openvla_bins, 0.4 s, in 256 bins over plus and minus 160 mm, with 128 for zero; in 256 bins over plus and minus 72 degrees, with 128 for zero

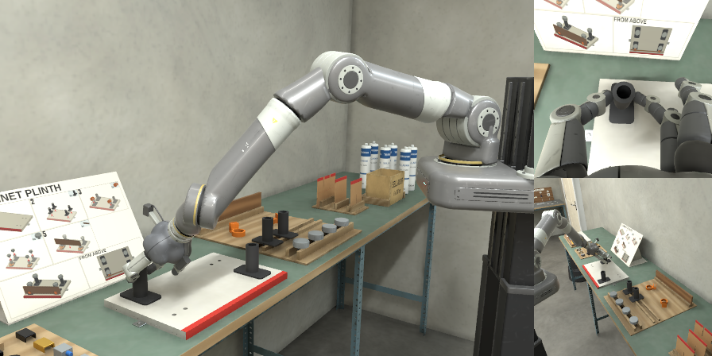R -296 223 1174, -59 59 54, 57 -17 81, 32, tips 0 -28 175, 30 94 177, 0 27 178, -30 94 176. Base. Camera 535, 1 -98 -20

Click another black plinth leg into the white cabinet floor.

128 128 128 128 128 128 130 128 107 129 128 145 119 128 147 128 128 145 118 128 128 128
